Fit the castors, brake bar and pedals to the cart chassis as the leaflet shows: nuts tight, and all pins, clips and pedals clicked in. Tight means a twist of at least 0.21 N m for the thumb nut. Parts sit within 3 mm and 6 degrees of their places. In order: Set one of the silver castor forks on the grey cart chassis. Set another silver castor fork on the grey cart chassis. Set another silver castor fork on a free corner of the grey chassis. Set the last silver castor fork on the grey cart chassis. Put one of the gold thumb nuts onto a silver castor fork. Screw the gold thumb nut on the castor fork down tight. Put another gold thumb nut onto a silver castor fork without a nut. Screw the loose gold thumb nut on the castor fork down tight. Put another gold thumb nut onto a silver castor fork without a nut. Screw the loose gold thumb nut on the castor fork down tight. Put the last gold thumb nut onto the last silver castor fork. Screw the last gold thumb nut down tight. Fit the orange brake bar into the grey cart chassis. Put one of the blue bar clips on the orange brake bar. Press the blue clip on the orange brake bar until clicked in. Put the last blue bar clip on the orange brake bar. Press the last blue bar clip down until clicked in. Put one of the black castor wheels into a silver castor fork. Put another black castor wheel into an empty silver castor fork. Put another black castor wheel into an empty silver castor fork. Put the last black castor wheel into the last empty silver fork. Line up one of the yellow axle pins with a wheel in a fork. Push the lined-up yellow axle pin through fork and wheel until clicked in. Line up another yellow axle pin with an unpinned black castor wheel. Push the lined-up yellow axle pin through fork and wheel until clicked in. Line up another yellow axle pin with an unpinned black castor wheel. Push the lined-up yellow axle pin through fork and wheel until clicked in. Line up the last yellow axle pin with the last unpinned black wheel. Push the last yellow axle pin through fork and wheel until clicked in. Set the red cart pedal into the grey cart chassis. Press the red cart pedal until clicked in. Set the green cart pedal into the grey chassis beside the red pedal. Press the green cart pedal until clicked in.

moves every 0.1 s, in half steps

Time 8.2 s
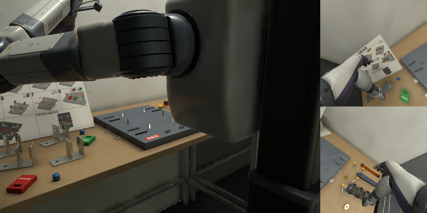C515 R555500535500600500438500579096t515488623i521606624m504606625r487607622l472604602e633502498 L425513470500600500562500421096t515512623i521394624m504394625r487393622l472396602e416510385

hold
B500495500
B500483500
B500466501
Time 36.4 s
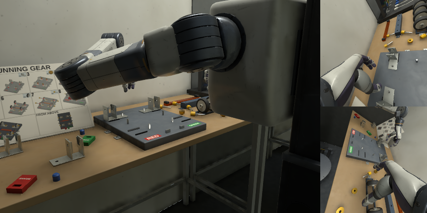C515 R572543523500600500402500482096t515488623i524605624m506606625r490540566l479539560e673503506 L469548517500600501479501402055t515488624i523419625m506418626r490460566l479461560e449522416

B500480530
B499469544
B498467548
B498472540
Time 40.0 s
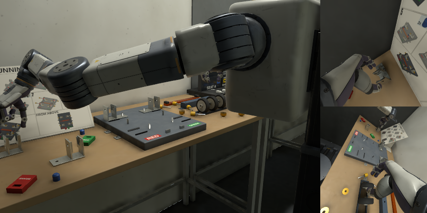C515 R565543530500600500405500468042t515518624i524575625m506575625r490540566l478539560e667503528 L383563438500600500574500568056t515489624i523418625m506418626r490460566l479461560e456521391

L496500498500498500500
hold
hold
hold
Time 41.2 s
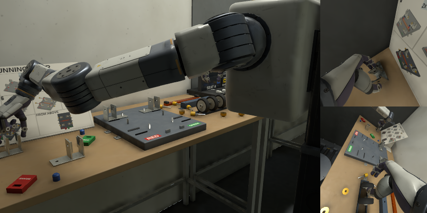C515 R565543530500600500405500468042t515518624i524575625m506575625r490540566l478539560e667503528 L382572437500600500573500568056t515489624i523418625m506418626r490460566l479461560e457525392

hold
Lt500495500i500505500m500505500
hold
Lt500495500i500505500m500505500
Lt500496500i500505500m500506500
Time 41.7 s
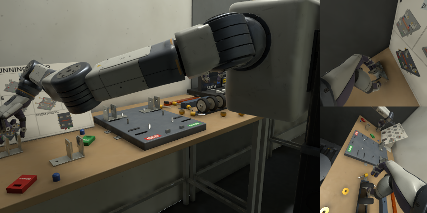C515 R565543530500600500405500468042t515518624i524575625m506575625r490540566l478539560e667503528 L382572437500600500573500568046t515484624i523423625m506423626r490460566l479461560e457525392

Lt500496500i500505500m500506500
Lt500496500i500505500m500506500
Lt500496500i500505500m500506500
Lt500501500i500502500m500501499
Lt501489498i500505499m500506498r500500499l500500499
Lt502476495i499510498m500510496r500500497l500500497
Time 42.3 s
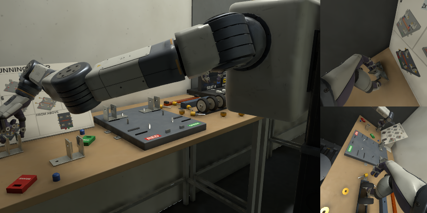C515 R565543530500600500405500468042t515518624i524575625m506575625r490540566l478539560e667503528 L382572437500600500573500568039t515482624i523428626m506428625r490460566l479461560e457525392

L500498500t503467490i499514496m499515494l501500497
L504480502500502500500r500500497e495486493
L510458503500508500500t502468490i498516496m499517494r500500497l501499497
L532436508500530500500
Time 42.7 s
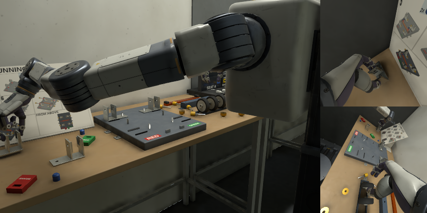C515 R565543530500600500405500468042t515518624i524575625m506575625r490540566l478539560e667503528 L383568438500600500574500567036t516480624i524428625m506429625r491460562l479461556e456523390

L560432514500556500500r500500497
L580442515500574500500r499500497l500500498
L588454517500582500500
L590468518499584497500r500499497l500500498
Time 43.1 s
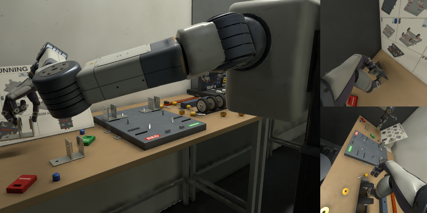C515 R565543530500600500405500468042t515518624i524575625m506575625r490540566l478539560e667503528 L396557440499600500595501530036t515480624i523429625m506429625r490460559l479460553e455522373

L591474521499584497500e508486416
L593480522501584498500e511484424
L593484522501586498500r499499499l500499499e512482430
L591486521501586498500
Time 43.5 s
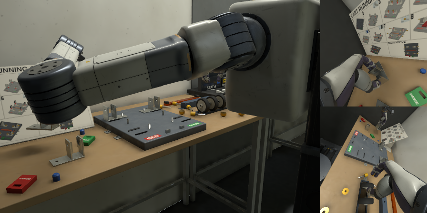C515 R565543530500600500405500468042t515518624i524575625m506575625r490540566l478539560e667502528 L414553444500600500597500474036t515480624i523429625m506429625r490459557l479460552e457520358

L591488521501586498500
L591492521501586498500r500498499l500499499
L590494523501584498500
L590494523501586498500
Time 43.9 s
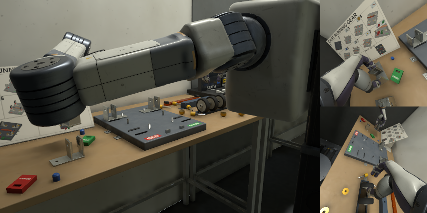C515 R565543530500600500405500468042t515518624i524575625m506575625r490540566l478539560e667502528 L432551448500600499567500426036t515480624i523429625m506429625r490457556l478458551e460518349

L591496521501586498500
L591498521501586498500
L590500523503584499500
L590500523503584499500
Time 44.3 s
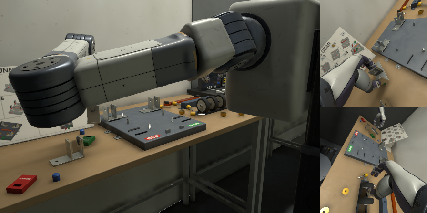C515 R565543530500600500405500468042t515518624i524575625m506575625r490540566l478539560e667502528 L449551452500600499517499401036t515480624i523429625m506429625r490457556l478458551e460518348

L592502524501586498500
L590506523501586498500
L590510523501584498500e487518554
L591514521501584498500
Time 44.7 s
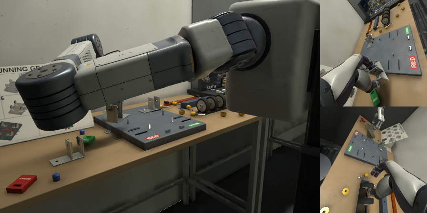C515 R565543530500600500405500468042t515518624i524575625m506575625r490540566l478539560e667503528 L467552456500600500460500408036t515480624i523429625m506429625r490457556l478458551e458522356

L585516520500580500500
L568522516498564499500
L548524512498546499500
L524518506501524498500t501469490m500516495
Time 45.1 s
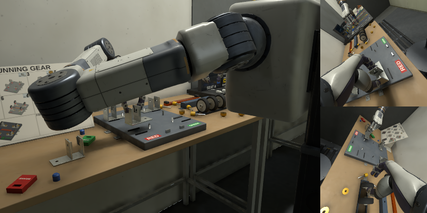C515 R565543530500600500405500468042t515518624i524575625m506575625r490540566l478539560e667503528 L481556459500600499424499434036t515480624i523429625m506429625r490457556l478458551e457526367

L510508503501510498500
L503502499
hold
hold
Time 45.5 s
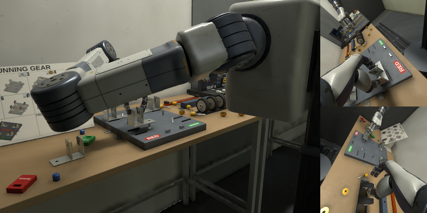C515 R565543530500600500405500468042t515518624i524575625m506575625r490540566l478539560e667503528 L482557460501600500422500438036t514479624i523429625m507428626r490457556l478458551e457527368

hold
L500500500
L501502498501500503500
L504504497
L504508497
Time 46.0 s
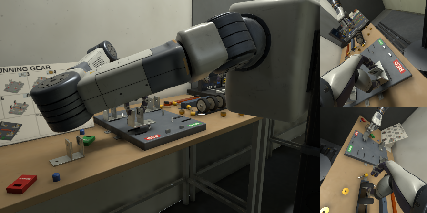C515 R565543530500600500405500468042t515518624i524575625m506575625r490540566l478539560e667503528 L482558459499600500422500438036t514479624i523429625m507428626r490457556l478458551e457527368

L501510498
L500512500
L499510502
L500512500
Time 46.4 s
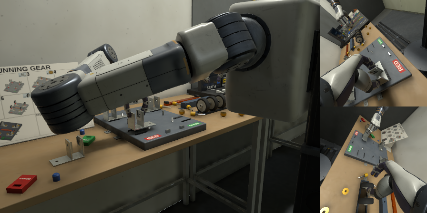C515 R565543530500600500405500468042t515518624i524575625m506575625r490540566l478539560e667503528 L482560459499600500422500438036t514479624i523429625m507428626r490457556l478458551e457528368

L500510500
L500512500
L500510500t504469491m499517494
L500512500
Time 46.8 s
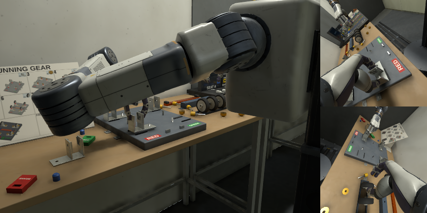C515 R565543530500600500405500468042t515518624i524575625m506575625r490540566l478539560e667503528 L482563459500600500422500438036t515479624i523429625m506428626r490457556l478458551e458529367

L500510500
L500512500
L500508500
hold
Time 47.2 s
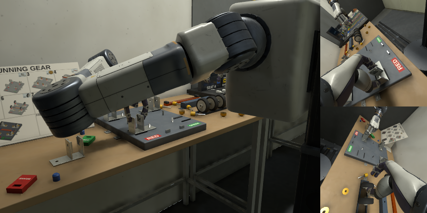C515 R565543530500600500405500468042t515518624i524575625m506575625r490540566l478539560e667503528 L482564459499600500422500438036t515480624i523429625m506429626r490457556l478458551e458530367

L500504500
hold
hold
L500500500
hold
hold
hold
L500500500
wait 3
Lt501477494i499511497m500511496
L500502500t500493499i500503499m500503499
L500504500t500501500i500499500m500499500
Lt500503500i500497500m500497500
Lt500505500i500495500m500495500
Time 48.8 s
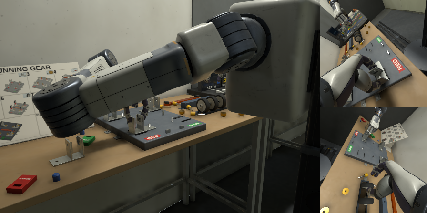C515 R565543530500600500405500468042t515518624i524575625m506575625r490540566l478539560e667503528 L482564459499600500422500438041t515482625i523427625m506427626r490457556l478458551e458530367

Lt500510500i500488500m500488500r500501502l500501501
Lt500507500i500492500m500491500r500502506l501502505
Lt500503500m500495500r500502504l500502504
Lr500503504l501502506
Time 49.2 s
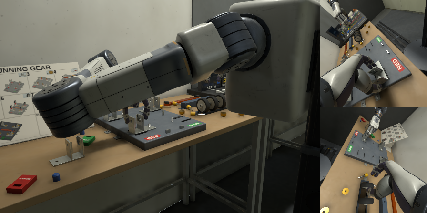C515 R565543530500600500405500468042t515518624i524575625m506575625r490540566l478539560e667503528 L482565459499600500422500438058t515490625i523417625m506417626r490459560l478460554e458530367

Lr500501505
Ll501500504
Ll500500502
Lr500500502
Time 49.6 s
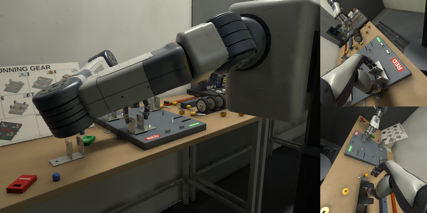C515 R565543530500600500405500468042t515518624i524575625m506575625r490540566l478539560e667503528 L482565459499600500422500438057t515489625i523418625m506417626r490460565l479461559e458530367

Lr500500501
L500494500
L498476499
L489458494
L460452472
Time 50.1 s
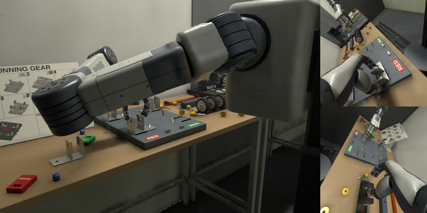C515 R565543530500600500405500468042t515518624i524575625m506575625r490540566l478539560e667503528 L482561459499600500422500438057t515489625i523418625m506417626r490460566l478461559e458528367

L428458448
L402478428
L393498420
L389514419
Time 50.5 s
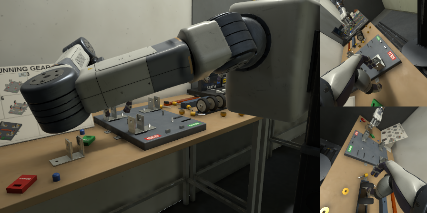C515 R565543530500600500405500468042t515518624i524575625m506575625r490540566l478539560e667503528 L465555447500600500422500438057t515489625i523418625m506417626r490460566l478461559e458524357

L390522421e511480449
L392528422
L399530426
L424526444
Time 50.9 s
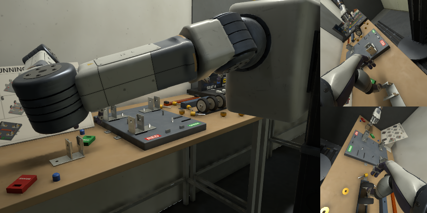C515 R565543530500600500405500468042t515518624i524575625m506575625r490540566l478539560e667503528 L444560432500600501422500438057t515489625i523418625m506417626r490460566l478461559e460521349

L451520465
L477512483
L488506493
hold
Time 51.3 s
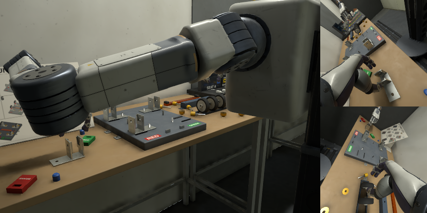C515 R565543530500600500405500468042t515518624i524575625m506575625r490540566l478539560e667503528 L437563427500600500422500438057t515489625i523418625m506417626r490460566l478461559e461521348

hold
hold
L498512499500498500500
L499524497
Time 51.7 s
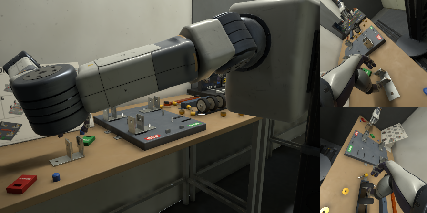C515 R565543530500600500405500468042t515518624i524575625m506575625r490540566l478539560e667503528 L437564427499600500422500437057t515489625i523418625m506417626r490460566l478461559e461521348

L497536496
L498538499
L500530500
L500520500
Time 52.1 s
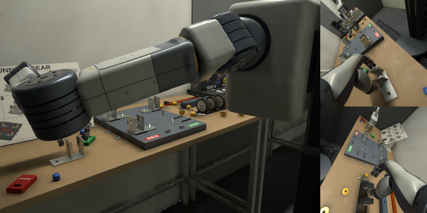C515 R565543530500600500405500468042t515518624i524575625m506575625r490540566l478539560e667503528 L437571427500600500422500437057t515489625i523418625m506417626r490460566l478461559e461523348

L500510500
hold
hold
hold
Lt500495500i501505500m500505500
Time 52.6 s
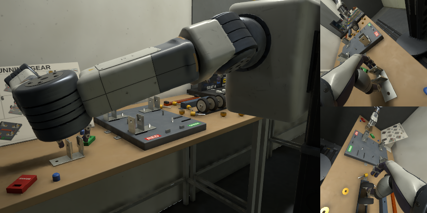C515 R565543530500600500405500468042t515518624i524575625m506575625r490540566l478539560e667503528 L437572427500600500422500437057t515489625i523418625m506417626r490460566l478461559e461524348

hold
Li500505500m500505500
Lt500496500i500505500m500506500
Lt500496500i500505500m500506500
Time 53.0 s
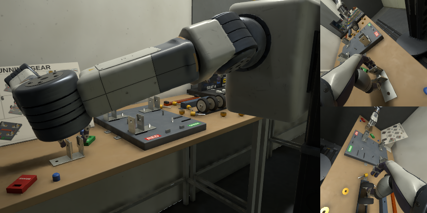C515 R565543530500600500405500468042t515518624i524575625m506575625r490540566l478539560e667503528 L437572427500600500422500437044t515484625i524424625m506424626r490460566l478461559e461524348

Lt500496500i500505500m500506500
Lt500496500i500505500m500506500
Lt500501500i500505500m500501500
Lt500493499i500502500m500503499
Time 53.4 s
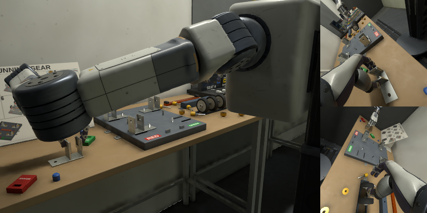C515 R565543530500600500405500468042t515518624i524575625m506575625r490540566l478539560e667503528 L437572427500600500422500437040t515483625i524429626m506428626r490460566l478461559e461524348

Lt501480496i499507499m500508497r500499498l500499498
Lt502469492i498512497m500514495r500500497l501500497
Lt503468490i498514496m499515494r500500497l501499497
L500496500t503467490i498517496m499518494r500500497l501499498
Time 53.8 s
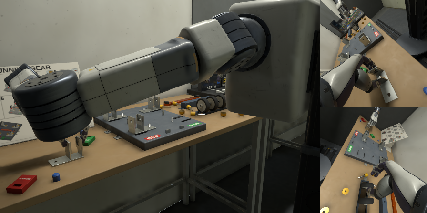C515 R565543530500600500405500468042t515518624i524575625m506575625r490540566l478539560e667503528 L437572426500600500422500437036t515480624i524429625m506429625r490460563l479460556e461524348

L500480500r500500497l501500498
L504456505r500500497l500500498
L519426515r500500497l500500498
L539404530
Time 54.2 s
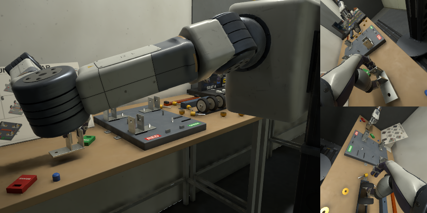C515 R565543530500600500405500468042t515518624i524575625m506575625r490540566l478539560e667503528 L439562428500600500422500437036t515480625i523429626m506429626r490460560l479460554e461522348

L563400547r500499497l500499498e487474516
L582414564498500499500
L597434574
L604448580r499499499l500499498
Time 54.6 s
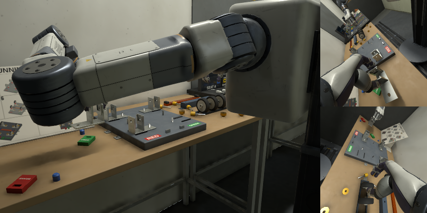C515 R565543530500600500405500468042t515518624i524575625m506575625r490540566l478539560e667503528 L455546440499600499422499437036t515480625i523429626m506429626r490459557l479459552e458519353

L608462582
L610472583
L610482583r500499499e487506575
L612488584501502498500e490506583
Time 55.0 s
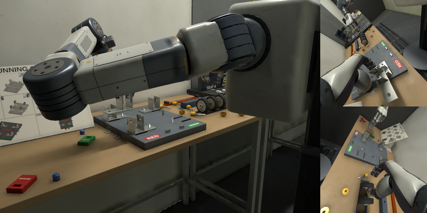C515 R565543530500600500405500468042t515518624i524575625m506575625r490540566l478539560e667503528 L476541457499600499422499437036t515480625i523429626m506429626r490458556l478458551e455520366

L611494586e494508592
L612500584e499510599
L612508584
L612512584
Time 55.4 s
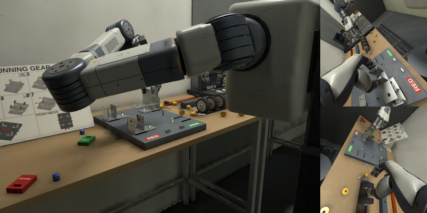C515 R565543530500600500405500468042t515518624i524575625m506575625r490540566l478539560e667503528 L498542473500600499422499438036t515480625i523429626m506429626r490458556l478458551e455522386

L612520584
L608528582
L603542579
L595552573
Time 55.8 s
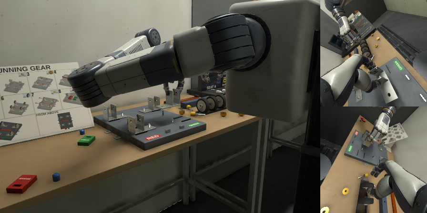C515 R565543530500600500405500468042t515518624i524575625m506575625r490540566l478539560e667503528 L519548489500600499421499438036t515480625i523429626m506429626r490458556l478458551e461525407

L569556550
L540552531e520522526
L516536513
L504518505
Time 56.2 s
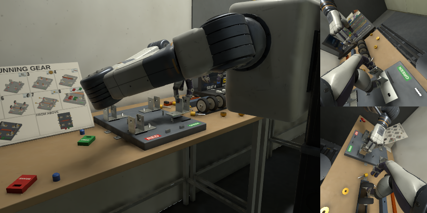C515 R565543530500600500405500468042t515518624i524575625m506575625r490540566l478539560e667503528 L527557495500600499422500438036t515480625i523429626m506429626r490458556l478458551e466529415

hold
L500502500
hold
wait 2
L500500500
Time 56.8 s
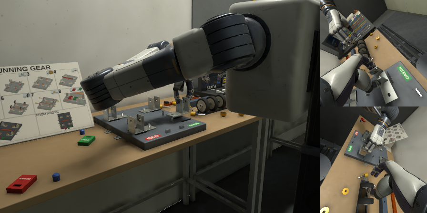C515 R565543530500600500405500468042t515518624i524575625m506575625r490540566l478539560e667503528 L527557495500600500422500438036t515480625i523429626m506429626r490458556l478458551e466530415

L500502500500502500500
L502506501
L502510501
L500510500
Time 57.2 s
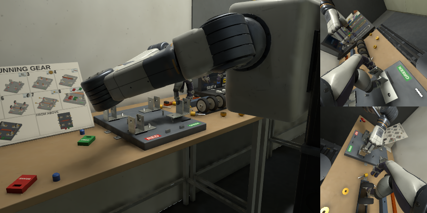C515 R565543530500600500405500468042t515518624i524575625m506575625r490540566l478539560e667503528 L528559495500600500421500439036t515480625i523429626m506429626r490458556l478458551e466531415

L500510500
L500510500
L500512500
L500512500
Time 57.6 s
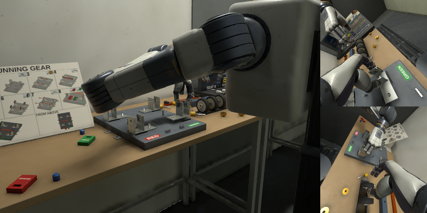C515 R565543530500600500405500468042t515518624i524575625m506575625r490540566l478539560e667503528 L527561495500600500421500439036t515480625i523429626m506429626r490458556l478458551e466532414

L500512500
L500510500
L500510500
L500512500
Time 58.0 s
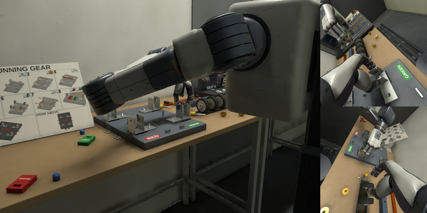C515 R565543530500600500405500468042t515518624i524575625m506575625r490540566l478539560e667503528 L528563495500600500421500439036t515480625i523429626m506429626r490458556l478458551e467533414

L500512500
L498508499
L498504499
hold
hold
L500500500
hold
hold
hold
L500500500
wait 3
Lt501476494i499511497m500511496r500499500
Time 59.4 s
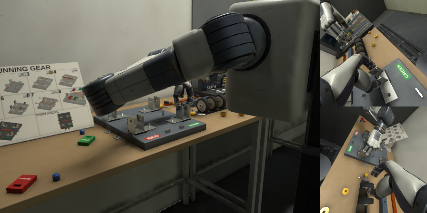C515 R565543530500600500405500468042t515518624i524575625m506575625r490540566l478539560e667503528 L527564495500600500421500439036t515480625i523429626m506429626r490458556l478458551e467534414

L500502500t500493499i500503499m500503499r500499500
L500504500t500501500i500499500m500499500r500501500
Lt500503500i500497500m500497500r500501500
Lt500505500i500494500m500495500
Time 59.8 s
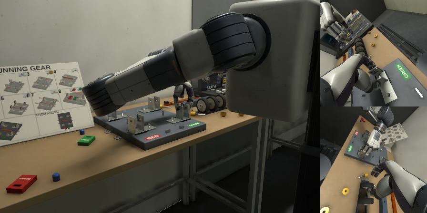C515 R565543530500600500405500468042t515518624i524575625m506575625r490540566l478539560e667503528 L527565495500600500421500439042t515483625i524427626m506427626r490458556l478458551e467534414

Lt500509499i500489499m500489499r500501502l500501501
Lt500506500i500492500m500492500r500501506l501502505
Lt500502500i500496500r500501505l500502504
Ll501501506
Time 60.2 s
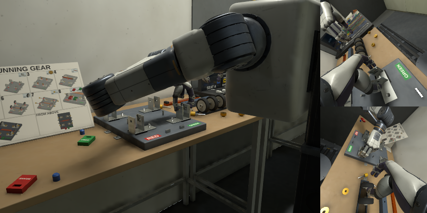C515 R565543530500600500405500468042t515518624i524575625m506575625r490540566l478539560e667503528 L527565495500600500421500439056t515489624i524418626m506418626r490459561l478460555e467534414

Lt500498500m500501500r500500502
Lr500500502l500500504
Lr500500502l500500502
R502498501500502500500 L500496500r500500502
R508498502500506500500 L499478497r500500502
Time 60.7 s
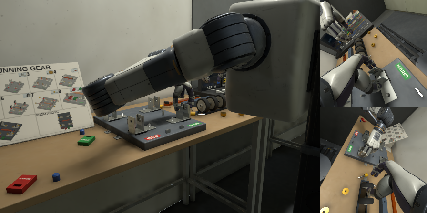C515 R565543530500600500405500468042t515518624i524575625m506575625r490540566l478539560e667503528 L527565495500600500421500439055t515488624i524418626m506419626r490459564l478461559e467534414

R517500507500514500500 L492458489500498500500r500500502
R533508511500524500500 L470446459500490500500
R546516515500536500500 L446450426501482498500
R556524518500546500500 L431458400500476500500
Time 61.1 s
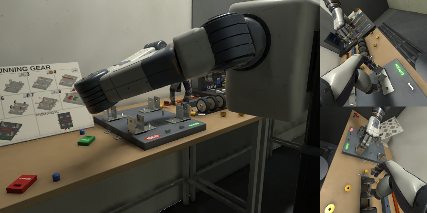C515 R571544532500600500402500483042t515518624i524575625m506575625r490540566l478539560e674496522 L522556488500600500425500434055t515488624i524418626m506419626r490459566l479461559e462530406

R561528521500552500500 L426466393500474500500
R567534524500554500500 L422472391500472500500
R568538525500554500500 L421476392498472499500
R568540525500554500500 L422476391498472499500
